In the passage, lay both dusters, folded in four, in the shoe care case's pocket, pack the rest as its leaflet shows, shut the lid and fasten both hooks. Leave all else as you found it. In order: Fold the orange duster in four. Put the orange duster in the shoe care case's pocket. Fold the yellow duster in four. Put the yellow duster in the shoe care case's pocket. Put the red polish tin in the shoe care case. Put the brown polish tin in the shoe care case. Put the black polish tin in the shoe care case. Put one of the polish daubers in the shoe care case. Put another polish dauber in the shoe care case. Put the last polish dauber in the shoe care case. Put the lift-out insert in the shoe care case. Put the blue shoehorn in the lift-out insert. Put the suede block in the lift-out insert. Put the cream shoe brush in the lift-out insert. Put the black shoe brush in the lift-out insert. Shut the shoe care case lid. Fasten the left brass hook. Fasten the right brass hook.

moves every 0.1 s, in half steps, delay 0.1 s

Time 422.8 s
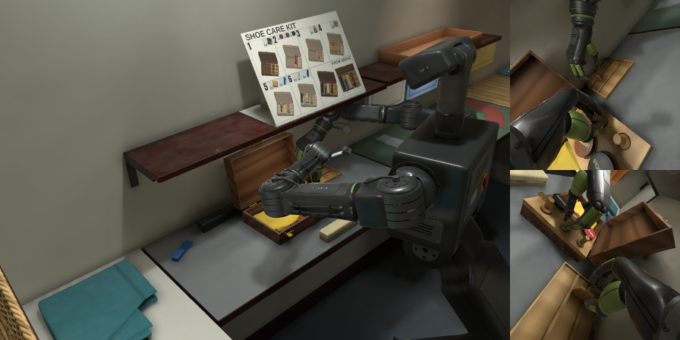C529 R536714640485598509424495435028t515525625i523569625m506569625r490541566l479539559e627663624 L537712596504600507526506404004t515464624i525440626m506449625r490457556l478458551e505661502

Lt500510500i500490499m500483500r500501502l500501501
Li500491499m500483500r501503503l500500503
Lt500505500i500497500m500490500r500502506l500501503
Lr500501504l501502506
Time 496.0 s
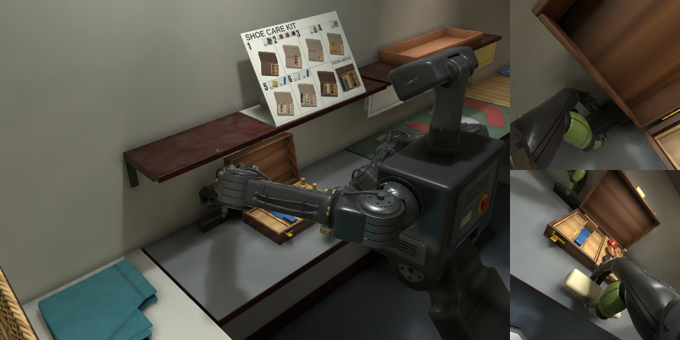C529 R550714551501600510435493576035t515521624i524570625m506571625r490542556l478541551e607673591 L453715572492599509564512424050t515486624i524421625m507420625r490460566l479461560e483639479

R495462496503478505500
R493460497505474507500
R490464500505472507500
R487474500503470505500
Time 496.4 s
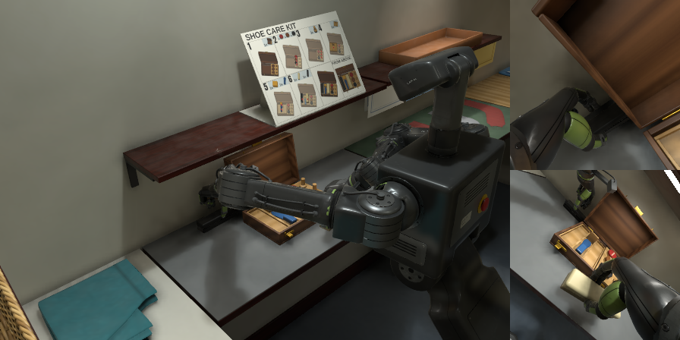C529 R548707551496599513424489565035t515521624i524570625m506571625r490542556l478541551e608668594 L453715572492599509564512424050t515486624i524421625m507420625r490460566l479461560e483639479

R486484502501470506500e532470518
R485490503501470506500
R485492503501470506500
R485494503502470507500
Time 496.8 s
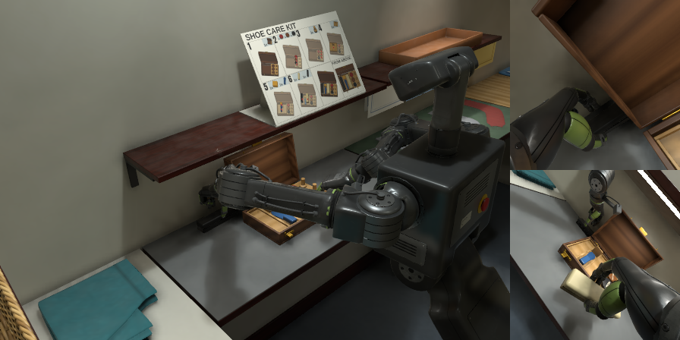C529 R544703551489599513412485545035t515521624i524570625m506571625r490542556l478541551e614662598 L453715572492599509564512424050t515486624i524421625m507420625r490460566l479461560e483639479

R485494503502470507500
R486494504501470506500
R486492504501470506500
R483492505499470507500
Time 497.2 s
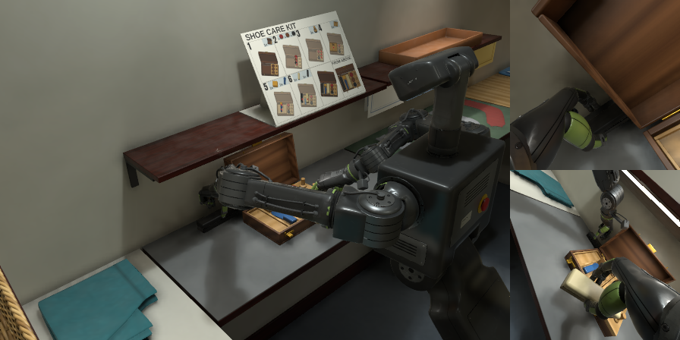C529 R540702552483598511405480524035t515521624i524570625m506571625r490542556l478541551e623659600 L453715572492599509564512424050t515486624i524421625m507420625r490460566l479461560e482639479

R483494505501470506500
R484496508501470506500e525480504
R483498512499470504500e522474505
R481500518500470503500
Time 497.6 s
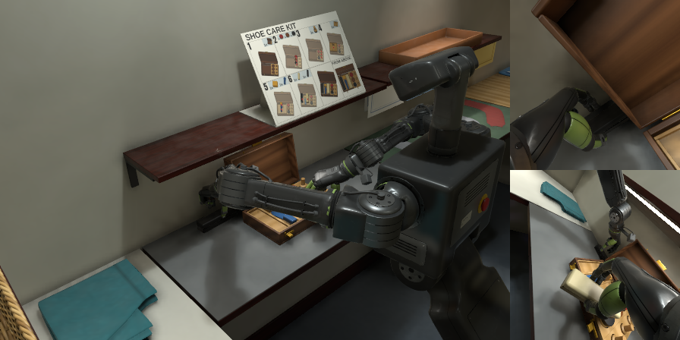C529 R536701554477597507403476501035t515521624i524570625m506571625r490542556l478541551e629656601 L453715572492599509564512424050t515486624i524421625m507420625r490460566l479461560e482639479

R481500521500468503500
R481500523499470502500
R481500523499470502500
R481500521499468502500
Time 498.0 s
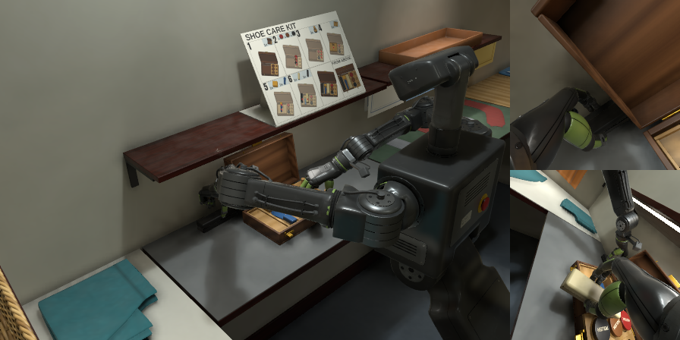C529 R532702558475597501406475478035t515521624i524570625m506571625r490542556l478541551e632649602 L453715572492599509564512424050t515486624i524421625m507420625r490460566l479461560e483639479

R480500522499470502500
R478500524502472501500
R480500522502474501500e482506501
R481502521502476501500e486538499
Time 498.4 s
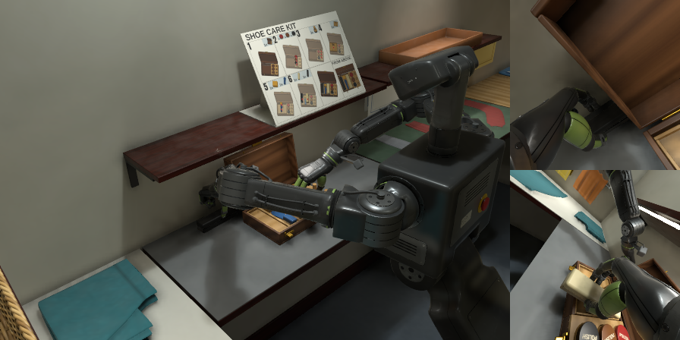C529 R527703564474597495413475457035t515521624i524570625m506571625r490542556l478541551e627639602 L453715572492599509564512424050t515486624i524421625m507420625r490460566l479461560e483639479

R483504522501478498500
R481504523502482497500
R480508525504486495500
R478510524507490495500
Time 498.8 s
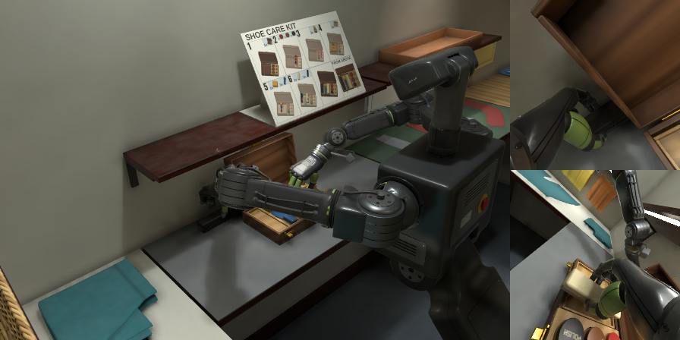C529 R523704569477597492421476443035t515521624i524570625m506571625r490542556l478541551e624647602 L453715572492599509564512424050t515486624i524421625m507420625r490460566l479461560e482639479

R481512521507492495500
R486512514508494493500
R490510510508498493500
R493506505508500493500
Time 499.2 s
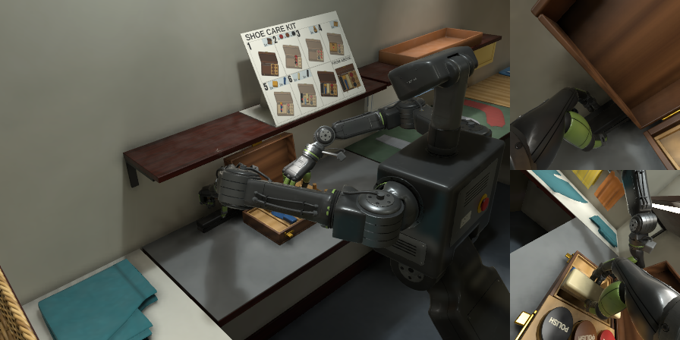C529 R519708574482598494424482437035t515521624i524570625m506571625r490542556l478541551e617649601 L453715572492599509564512424050t515486624i524421625m507420625r490460566l479461560e482639479

R496504502
R498500499502500497500
hold
R501498498
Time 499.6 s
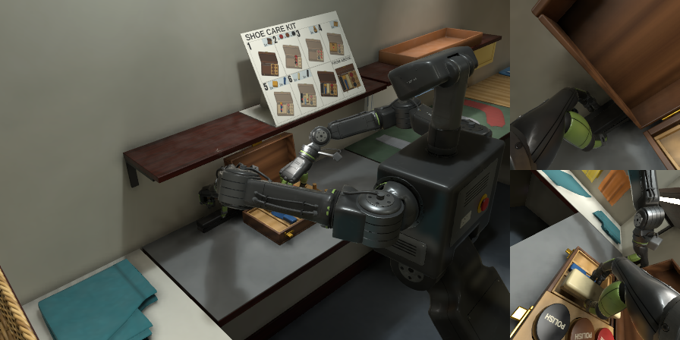C529 R517709575486599498424487437035t515521624i524570625m506571625r490542556l478541551e614648600 L453715572492599509564512424050t515486624i524421625m507420625r490460566l479461560e482639479

hold
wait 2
R501498498
R501502498502500497500
R501504498504500495500
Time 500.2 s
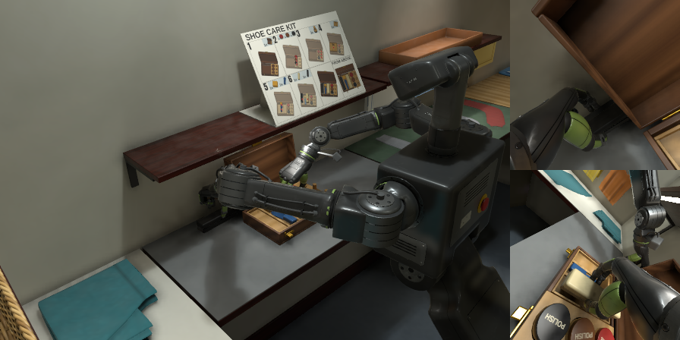C529 R517709575486599498424488437035t515521624i524570625m506571625r490542556l478541551e614648600 L453715572492599509564512424050t515486624i524421625m507420625r490460566l479461560e482639479

R501504498504500495500
R501504498505500497500
R502502497
R502500497501500498500e491494498
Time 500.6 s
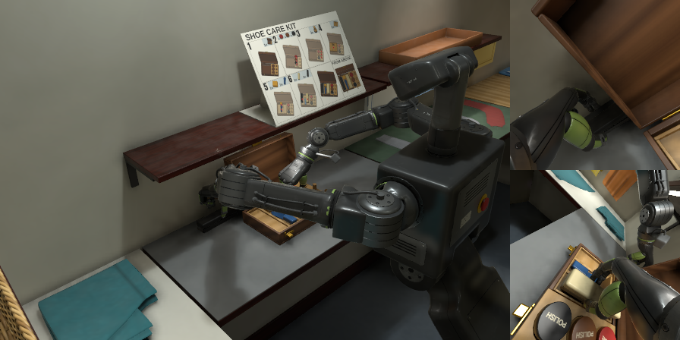C529 R517711575489599501423493436035t515521624i524570625m506571625r490542556l478541551e612647599 L453715572492599509564512424050t515486624i524421625m507420625r490460566l479461560e482639479

hold
hold
hold
hold
R501498498
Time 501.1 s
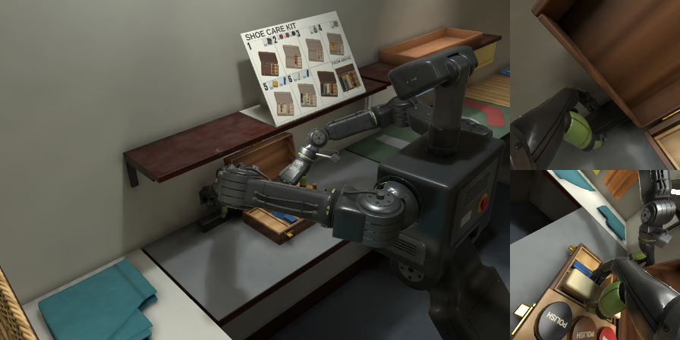C529 R517711575490600501423493436035t515521624i524570625m506571625r490542556l478541551e612646599 L453715572492599509564512424050t515486624i524421625m507420625r490460566l479461560e482639479

hold
R502500497501500498500
R504502498
R503502500
R503502500
R501504498
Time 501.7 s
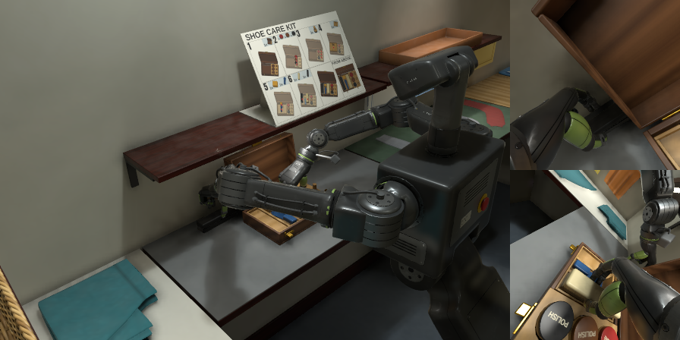C529 R518712575491600502423494436035t515521624i524570625m506571625r490542556l478541551e611647599 L453715572492599509564512424050t515486624i524421625m507420625r490460566l479461560e482639479

R501504498
R501502498
R501500498
R501500498
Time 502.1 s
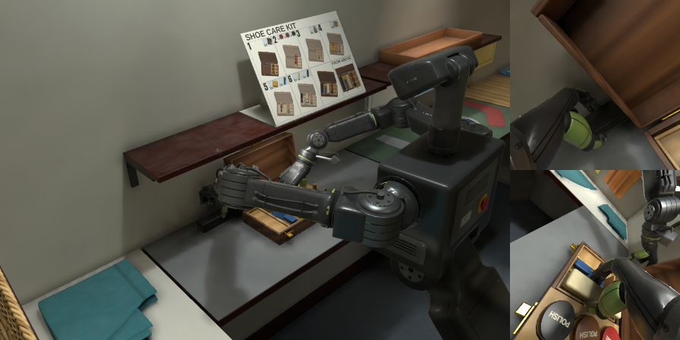C529 R518713575491600502423494436035t515521624i524570625m506571625r490542556l478541551e611647599 L453715572492599509564512424050t515486624i524421625m507420625r490460566l479461560e482639479

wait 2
Rt501510498i499494499m500495498
R503498500t501500500i500499500m500499500
Rt500498500i500502500m500502500
Rt500496500i500504500m500504500
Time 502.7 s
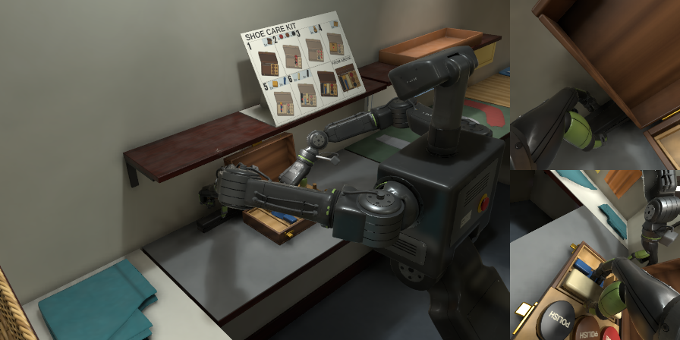C529 R518713575491600502423494436037t515519624i524571625m507572625r490542556l478541551e611647599 L453715572492599509564512424050t515486624i524421625m507420625r490460566l479461560e482639479

Rt500494500i500508500m500507500r500499502l500499501
R503496500m500506500r500500504l500499504
R502494497t500498500r500499503l500499503
R502490497499500502500r500499506l501498503
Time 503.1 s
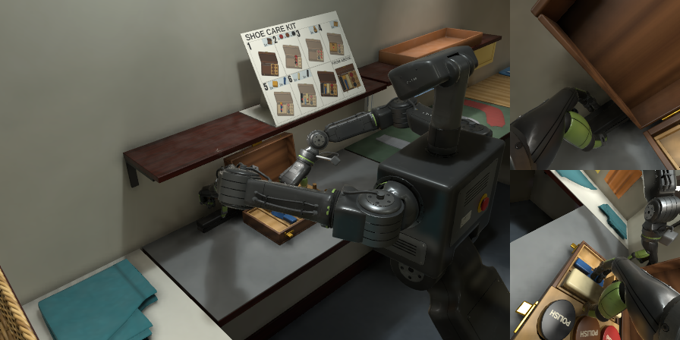C529 R518713575491600502423494436050t515514624i524579625m507579625r490541559l478540554e611647599 L453715572492599509564512424050t515486624i524421625m507420625r490460566l479461560e482639479

R504486498498500503500l501498503
R504482498496500505500r500500504l501499503
R508478496495500506500r500500502
R512474494494502508500r500500502l500500502
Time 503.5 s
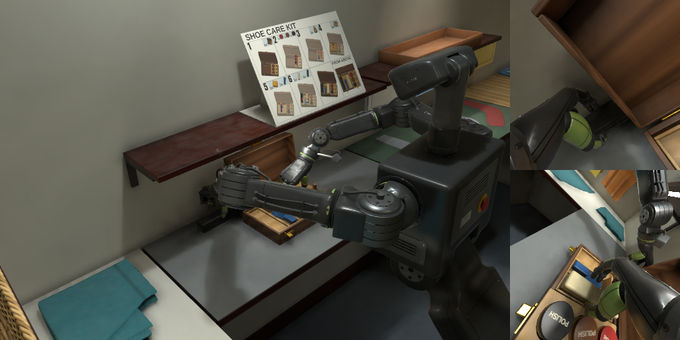C529 R518710575488599500423491436050t515514624i524579625m507579625r490540564l479539558e613647600 L453715572492599509564512424050t515486624i524421625m507420625r490460566l479461560e482639479

R517472491491502511500
R525472492490504512500
R538474497488508511500
R552480506491512508500e568492508
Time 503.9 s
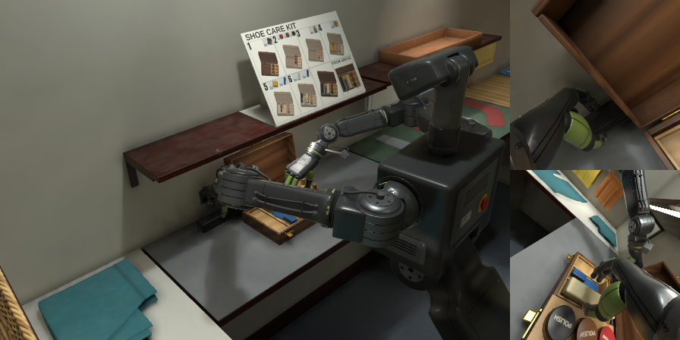C529 R522705574480598494423480440050t515514624i524579625m507579625r490540566l478538559e621648601 L453715572492599509564512424050t515486624i524421625m507420625r490460566l479461560e482639479

R565484518496516502500
R576486530497520498500
R581488534498520496500
R581492537498520496500
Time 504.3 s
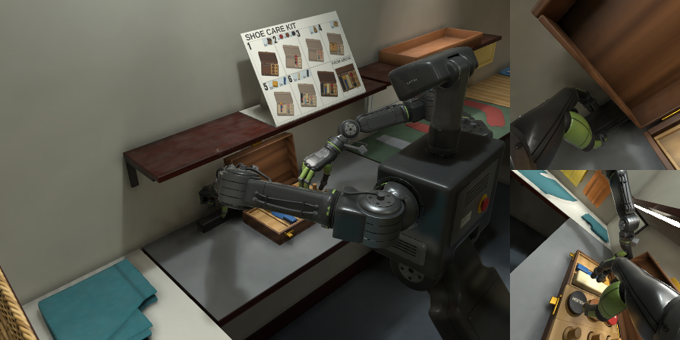C529 R537701579478597493416477451050t515514624i524579625m507579625r490540566l478538559e638645602 L453715572492599509564512424050t515486624i524421625m507420625r490460566l479461560e482639479

R578496540499520494500
R577500541498520493500e573492482
R572506545499518492500e567494480
R569510548501516493500e557498479
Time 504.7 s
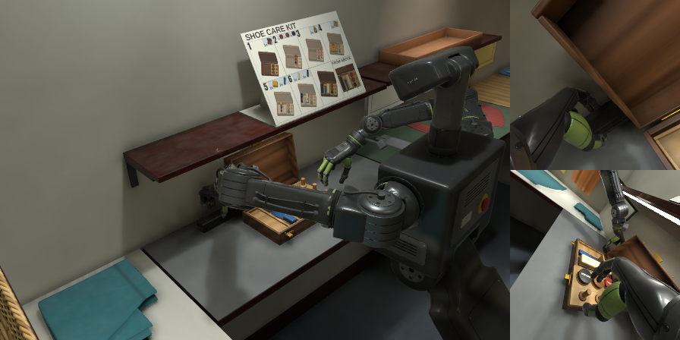C529 R555701588481598495408480465050t515514624i524579625m507579625r490540566l478538559e657643599 L453715572492599509564512424050t515486624i524421625m507420625r490460566l479461560e482639479

R571512549501518493500e557498477
R571512549501518493500
R569512548501516493500
R568512549499516492500
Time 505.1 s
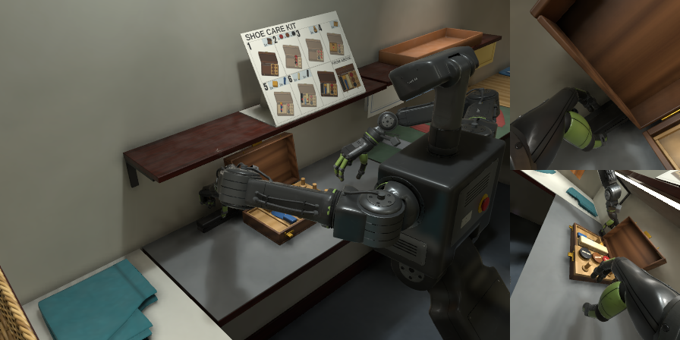C529 R571704599485599498404485477050t515514624i524579625m507579625r490540566l478538559e671643593 L454715572492599509564512424050t515486624i524421625m507420625r490460566l479461560e483639479

R567512548499516492500
R562510544501516493500
R546506532501512496500
R529502518500508497500
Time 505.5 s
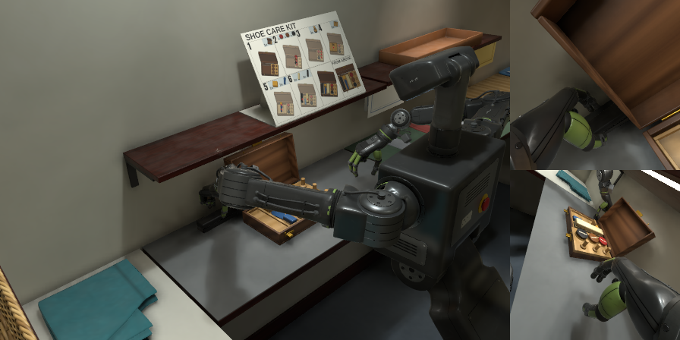C529 R585707610490600499401490489050t515514624i524579625m507579625r490540566l478538559e680643587 L454715572492599509564512424050t515486624i524421625m507420625r490460566l479461560e483639479

R514500508
R504498501
hold
hold
hold
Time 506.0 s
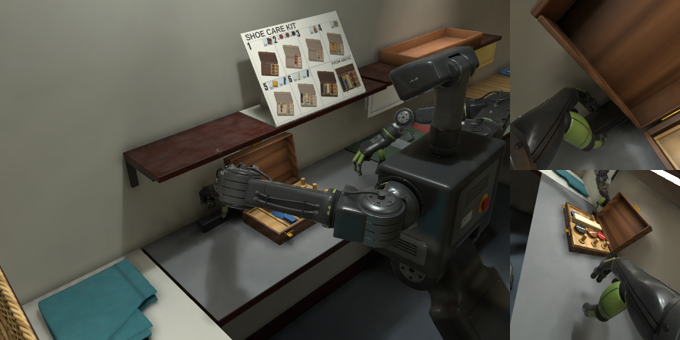C529 R588708612491600499401491491050t515514624i524579625m507579625r490540566l478538559e682643586 L453715572492599509564512424050t515486624i524421625m507420625r490460566l479461560e483639479

hold
R498496496
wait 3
L502498501
L503500505497498500500
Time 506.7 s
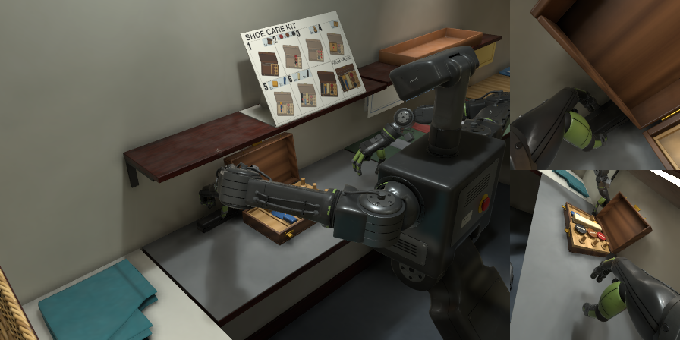C529 R588708612491600499401491491050t515514624i524579625m507579625r490540566l478538559e682643586 L454715572492599509564512424050t515486624i524421625m507420625r490460566l479461560e483639479

R500498497 L505504509494496501500
L509506515493496502500
L508508516493496502500
L506508512493496502500
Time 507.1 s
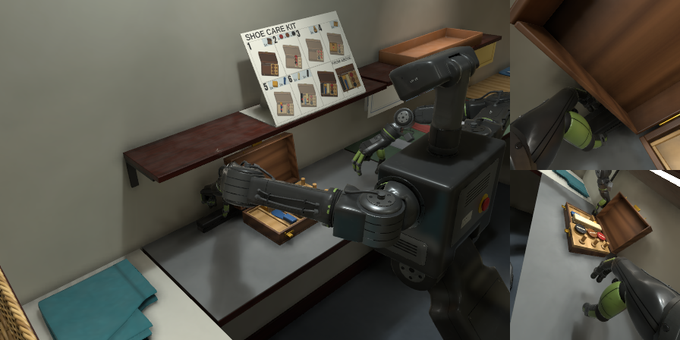C529 R588708612491600499401491491050t515514624i524579625m507579625r490540566l478538559e682643586 L454716574491599505565510425050t515486624i524421625m507420625r490460566l479461560e485640484

L505510507494496501500
L505510504
L504510501499498502500
L503510500
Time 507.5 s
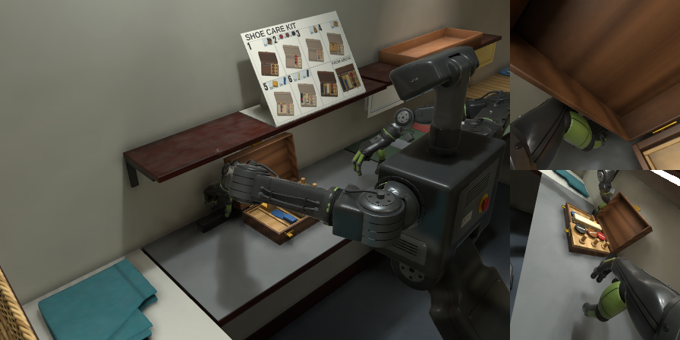C529 R588708612491600499401491491050t515514624i524579625m507579625r490540566l478538559e682643586 L455719577490600501567507426050t515486624i524421625m507420625r490460566l479461560e487642488

L500510497500500500500
L500508497
L500506497
L500504497
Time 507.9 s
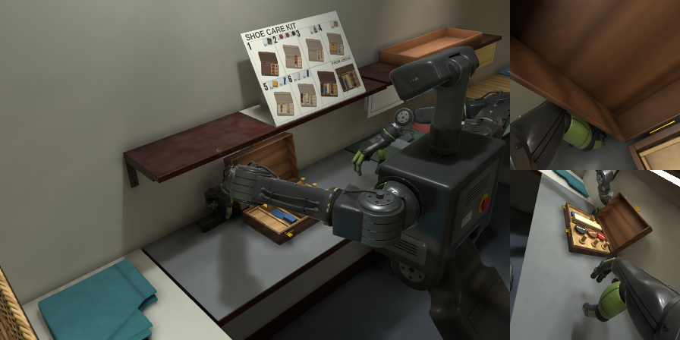C529 R588708612491600499401491491050t515514624i524579625m507579625r490540566l478538559e682643586 L456721577490600500568507427050t515486624i524421625m507420625r490460566l479461560e488644489

hold
hold
hold
Lt500495500i500505500m500505500
hold
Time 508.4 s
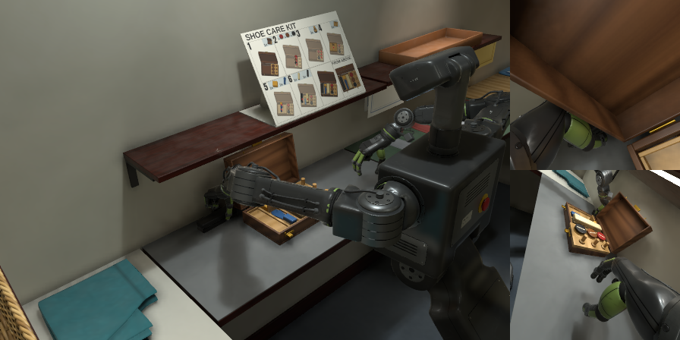C529 R588708612491600499401491491050t515514624i524579625m507579625r490540566l478538559e682643586 L456722577490600500568507427050t515486624i524421625m507421625r490460566l479461560e488645489

Lt500495500i500505500m500505500
Lt500496500i500505500m500505500
Lt500496500i500505500m500505500
Lt500501500i500502500m500501500
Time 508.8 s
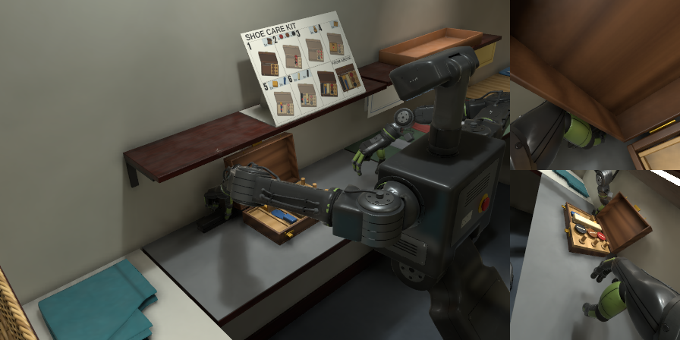C529 R588708612491600499401491491050t515514624i524579625m507579625r490540566l478538559e682643586 L456722577490600500568507427038t515480624i524427626m507427625r490460566l479461560e488645489

Lt501493499i499503499m500503499r500500499l500500499
Lt501485497i499506498m499506498r500500497l501500497
Lt502479495i499509498m499509497
Lr500500497l501499497
Li499511498m500510497r500500497l501500497
